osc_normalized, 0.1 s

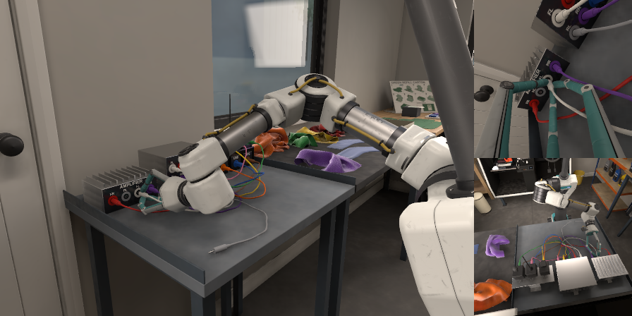R 820 73 27, 95 -5 -31, -31 1 -95, 5, tips 0 -17 198, 4 2 199, -4 3 199. Base. Camera 88 522 357, 64 -72 -26, -75 -66 0

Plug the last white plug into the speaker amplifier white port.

[0.018, 0.000, -0.002, 0.000, 0.000, 0.000, 0.89, 0.000, 0.000, 0.000, 0.000, 0.000, 0.000, 0.000, 0.000, 0.000, 0.000, 0.000, 0.000]
